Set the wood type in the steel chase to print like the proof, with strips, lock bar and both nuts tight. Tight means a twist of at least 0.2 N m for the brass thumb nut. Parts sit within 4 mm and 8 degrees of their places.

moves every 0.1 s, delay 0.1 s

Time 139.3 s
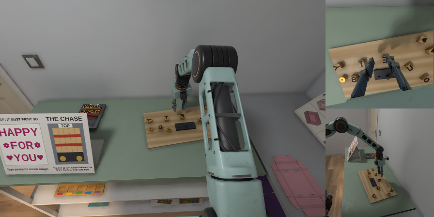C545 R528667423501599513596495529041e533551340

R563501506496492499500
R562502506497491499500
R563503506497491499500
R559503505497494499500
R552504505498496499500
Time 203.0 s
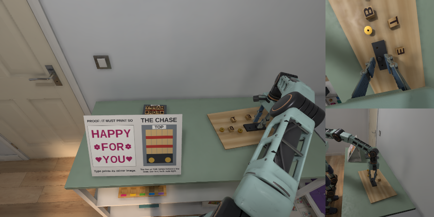C545 R637672398500600500488500599034e591579327

hold
hold
hold
R503500500
R505502499501500499500
R503509499
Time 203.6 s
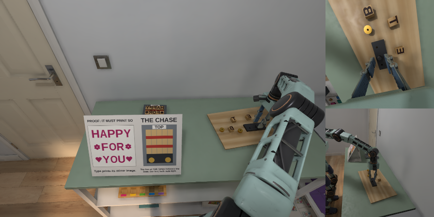C545 R637672398500600500488500599034e591580327

R501514500
R500513501
R500507500
hold
hold
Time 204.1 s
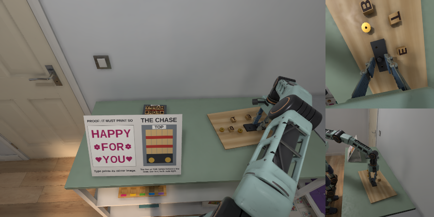C545 R638677398501600501488500599034e591582327

hold
R500500500500500500475
hold
hold
hold
hold
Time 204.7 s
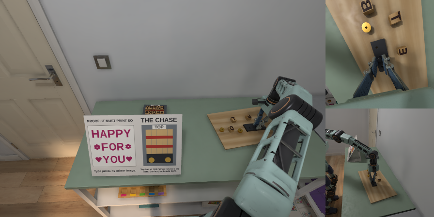C545 R638677398501600501488500599015e591582327

hold
hold
hold
R500488500
R498475501
R490466501
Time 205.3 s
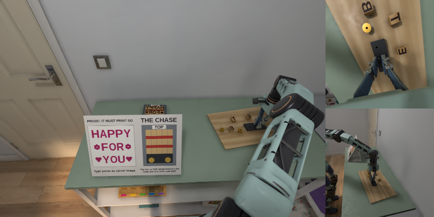C545 R638674398501600501488499599014e591581326

R476467500
R459475500499501501500
R445485500498501501500
R440494501498502500500
R439497501498502500500
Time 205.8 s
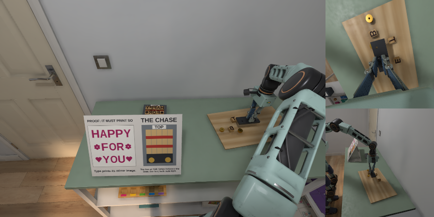C545 R618662398501600500489500599014e586559324

R440499500498502501500
R440500501498502501500
R438500501497502501500
R438499501497502500500
R439499501498502500500
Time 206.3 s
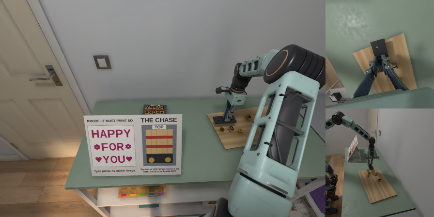C545 R585662399501600496493504600014e572547327

R441499501498502500500e476493507
R440500501498502501500
R439500501498502501500
R438499502498502500500
R439499501498501500500
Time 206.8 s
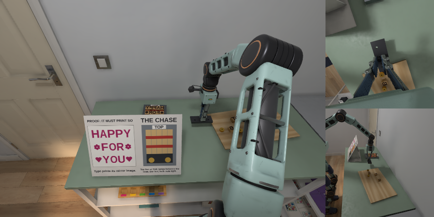C545 R552662400500600492497508600014e558543332

R440500501498501500500
R440500501498502500500
R439500502498502500500
R439500501499502501500
R439501501499502501500
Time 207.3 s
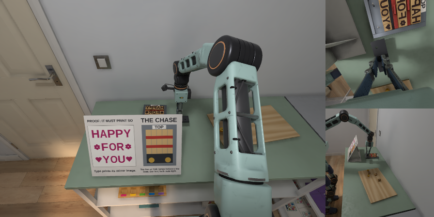C545 R518662400501599489500511599014e540545337

R441502501499502500500
R444506502499501500500
R451510501499501500500
R468515501
R483518501
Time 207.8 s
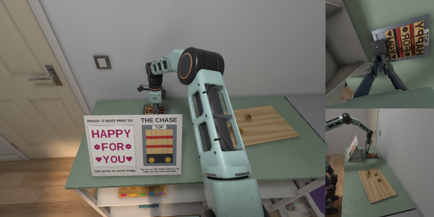C545 R489665401501599486503514599014e523553340

R494513500
hold
hold
hold
R499502503494500500500
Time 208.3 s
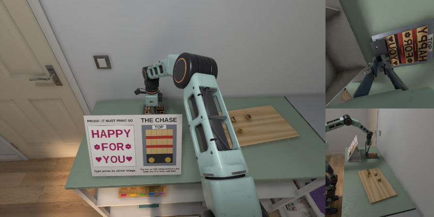C545 R487669401500599487503513599014e520557342

R499504505489500500500
R499506505490500500500
R499505503494500500500
R500503503
R501503505
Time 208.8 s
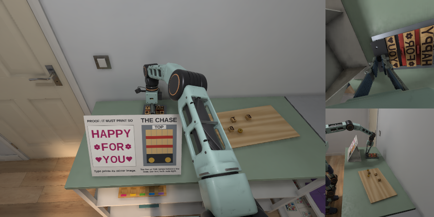C545 R486671403500596473503527596014e517571346

R501502506
R500502505
R500502505
R500501505501500500500
R500501501506500500500
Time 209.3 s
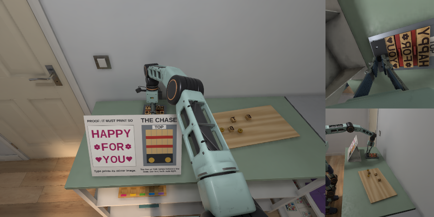C545 R487672406500596473503527596014e516577346

R500501497511500500500
R500499495514500500500
R500500495513500500500
R500501496512500499500
R501502497509500499500
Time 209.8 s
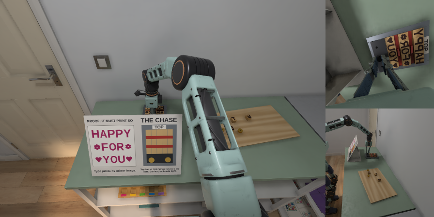C545 R486673404500600494503506600014e519559342

R500504498505500500500
R500507499
R500508500
R500509500
R501507500
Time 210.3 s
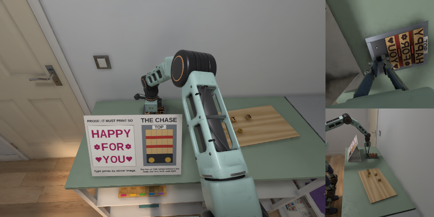C545 R486676403501600501503499600014e518554340

R501504500
R500502500
R500501500
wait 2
R500501500500500500514
R500501500500500500511
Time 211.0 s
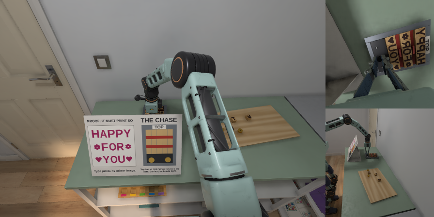C545 R486678404501600501503499600014e518555341

hold
hold
hold
hold
R500488500
R503478500500500500503
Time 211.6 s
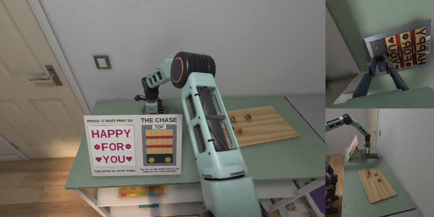C545 R486678403501600501503499600025e518555341

R519476498
R536482496500500500507
R549489496
R556494494499500500506
R559498494
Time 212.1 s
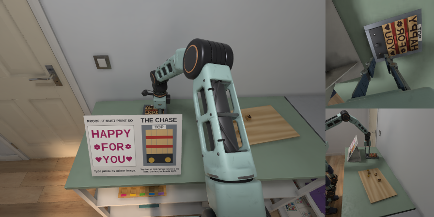C545 R500668402501600501503499600033e527545337

R559499494
R558500494
R559500494499500500500
R559500494
R559500494
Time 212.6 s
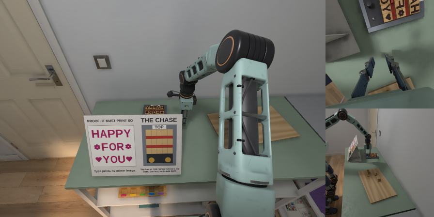C545 R532668399500600500503500600039e545541333

R558500494500500500500
R559500494
R558501495
R557501495
R553503495
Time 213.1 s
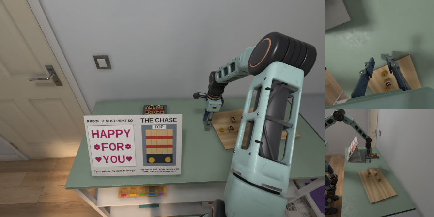C545 R564668396500600500503500600039e563541329

R547506495
R535510496500500500500
R522512498
R510509499
hold
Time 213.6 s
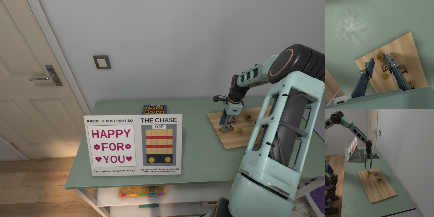C545 R585672393500600500503500600039e574547326

R500500500
hold
R500501500
R500505500
R499510500
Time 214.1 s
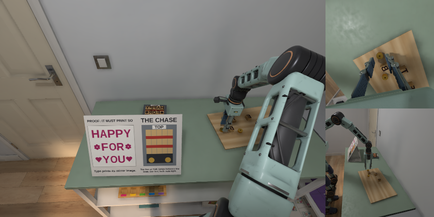C545 R587673393500600500503500600039e574547326

R499514500
R500515500
R500511500
R500505500
hold
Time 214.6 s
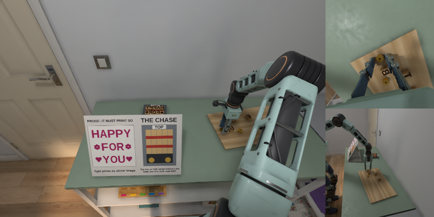C545 R586679393500600500503500600039e575551328

R500500500500500500479
hold
hold
hold
hold
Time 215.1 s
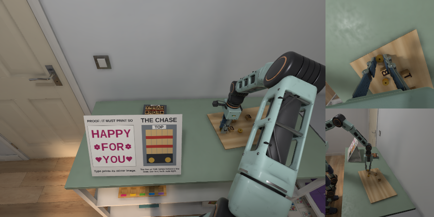C545 R586679393500600500503500600026e575551329

hold
hold
hold
R500489500
R498476500
R489467501500497500500
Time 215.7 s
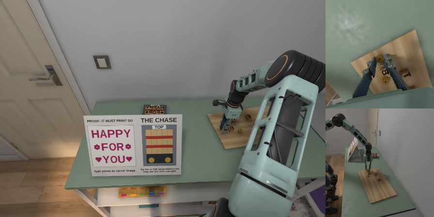C545 R586676393500600500503500600026e574550328

R477467502499492500500
R460475504499482500500
R448485504499472500500
R441493504500466500500
R441497505500464501500
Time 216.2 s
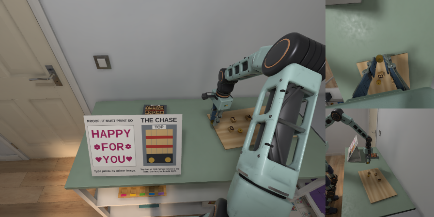C545 R567663395501600500471500596026e568540325

R440499505500463501500
R441500504500463501500
R441500504500463501500
R441500505500463501500
R441500505500463501500
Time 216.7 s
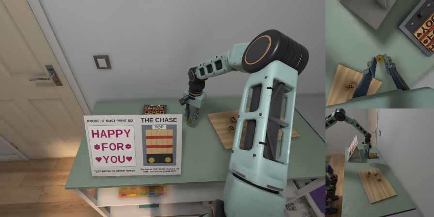C545 R535663398500600500416500555026e558541330

R441500505500464500500
R441500505501464500500
R441500504500463501500
R441500505500463501500
R441502505500465501500
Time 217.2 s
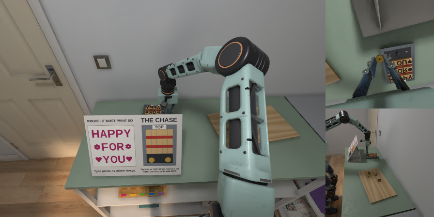C545 R503663400500600500401500488026e546547337

R446505504501472501500
R452508503501480501500
R468512503501489500500
R482516502500495500500
R493511501
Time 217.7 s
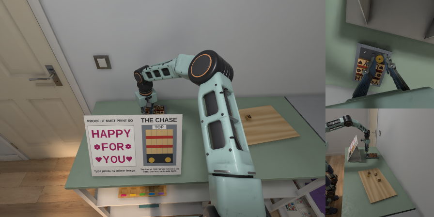C545 R479667402500600500413500451026e531557343

R499504500
hold
hold
R498505503
R496509506
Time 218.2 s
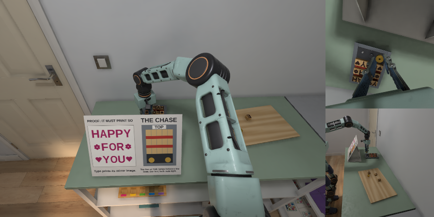C545 R478670402500600500413500451026e530560344

R496510506
R497509503
R499506501501500500500
R499505500
R500504500
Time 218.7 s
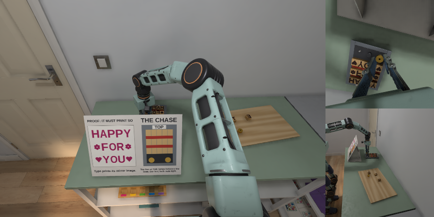C545 R476674404500600500413500451026e527564345

R500505500
R500504500
R500502500
hold
hold
R500501500500512500500
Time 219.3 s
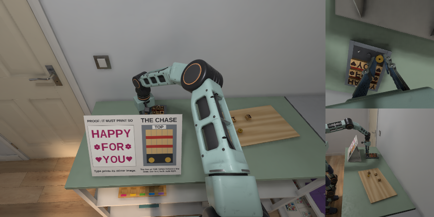C545 R476676404500600500413500451026e527565345

R501501500500526500500
R501500500500541500500e495496499
R501501500500552500500
R501501499500557499500
R501501499500559499500
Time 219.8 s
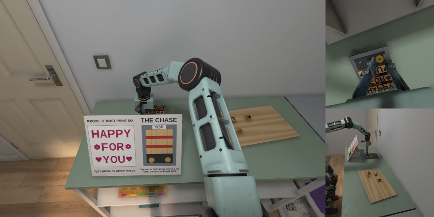C545 R476676404500600500401500516026e525563345

R501501499500559499500
R501501499500558499500
R501501499500558499500
R501501499500559499500
R501501498500558499500
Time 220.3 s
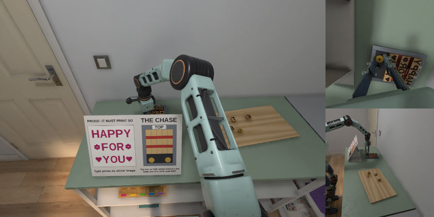C545 R477676404499600500468499595026e518559342

R501501498499559499500
R500501499499558499500
R500501499499558499500
R500501499500558499500
R500501499500559499500
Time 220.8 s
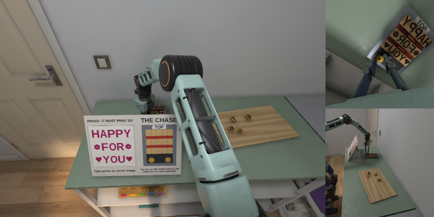C545 R477676404499600500570501572026e510556339

R500501499500559499500
R500501499500558499500
R500501500500558499500
R500500500499559499500
R500500500499558499500
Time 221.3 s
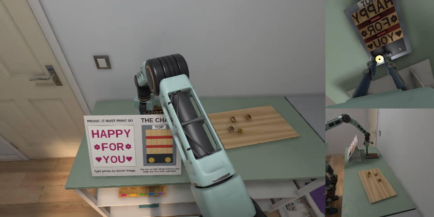C545 R476676403499600500596501470026e502555336

R501500500500557498500
R501500501500558498500
R501500501500558498500
R501500501500558499500
R502500501500558499500
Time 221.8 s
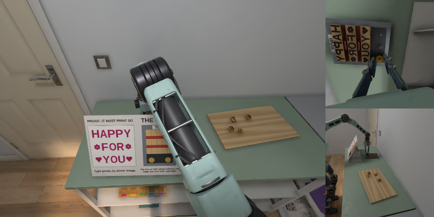C545 R476676404499600500519500402026e493557333

R502500501500558499500
R502500501500558498500
R502500501500558498500
R503500501500557499500
R503500501500547499500
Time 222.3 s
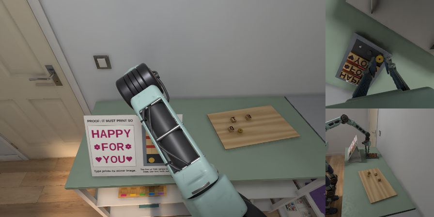C545 R476676404499600500421499438026e486560330

R502500501500532499500
R502500500500518499500
hold
hold
hold
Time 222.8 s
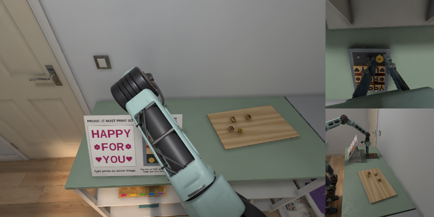C545 R476676404499600500403499475026e483562328

R502500500500499499514
R502500500500499499505
hold
hold
R500498500500495500500
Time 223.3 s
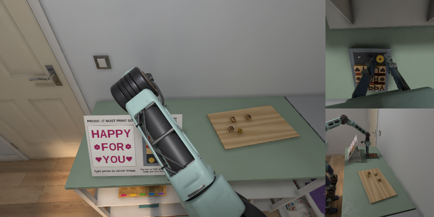C545 R476676404500600500403500475031e483562328

R500495500500487500500
R500493501500473500500
R500493500500458500500
R499495499500449500500
R499498499500446500500
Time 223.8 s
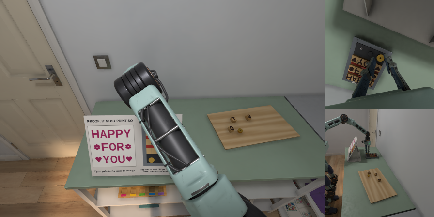C545 R476673404500600500426500432031e485559329

R499500499499446501500
R499501499499446501500
R500500500500446501500
R500499499500446500500
R500500499499447500500
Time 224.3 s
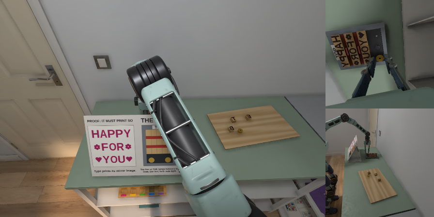C545 R476673404500600500519500402031e492555331

R500500499499446501500
R501500499500446501500
R501500499500446501500
R500500499499446500500
R501500500499445500500
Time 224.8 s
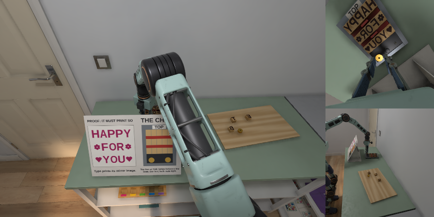C545 R476673403500600500593500464031e499553334

R501500500500446501500
R501500500500446501500
R500500500500446500500
R500500500499446500500
R501500501499445500500
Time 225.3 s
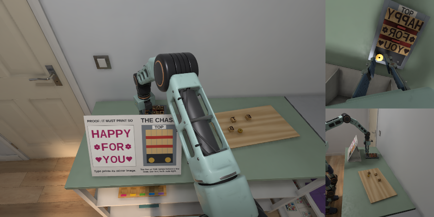C545 R477673403500600500579500561031e507554337

R501500501500446501500
R500500501500447501500
R500500501499446501500
R500501501499445500500
R500501501500446500500
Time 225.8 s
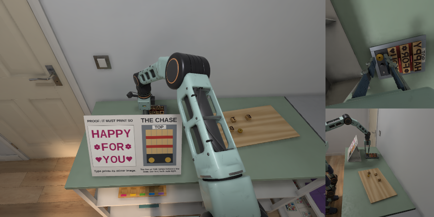C545 R477673404500600499490501599031e515556340

R499500500500446501500
R499500500500446501500
R499502501500446501500
R499504501500446500500
R499506500500453500500e511512505
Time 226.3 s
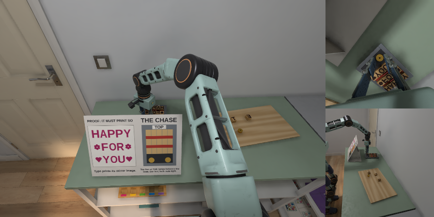C545 R477674404500600500410500543031e521559343

R500507500500466500500
R500506500500480500488
R500503500500492500500
hold
hold
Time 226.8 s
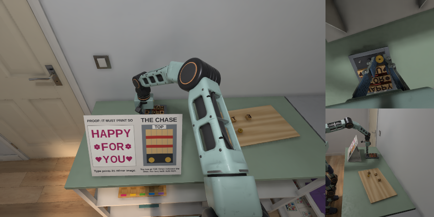C545 R477676404501600500400501500025e525563345

hold
hold
hold
hold
R501500500500512500500
R501500500500526500500
